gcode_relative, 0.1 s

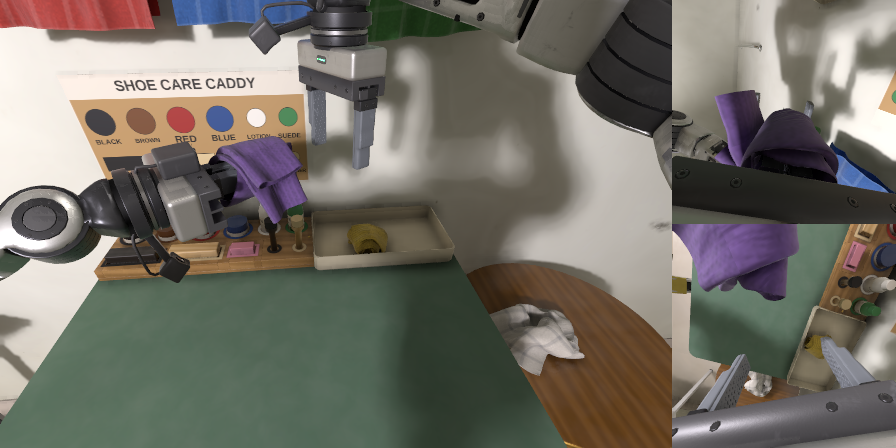R 534 -73 1095, 0 0 -100, 89 46 0, 84. L 488 19 1095, 46 -89 0, 89 46 6, 3. Base. Head -8 36. Camera 127 -12 1266, 80 -11 -59, -14 -99 0

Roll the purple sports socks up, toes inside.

T1 G91 G1 X-3.1 Y5.9 Z-3.2
T2 G91 G1 X0.0 Y0.0 Z0.0 A0.0 B0.0 C0.0 S0.0
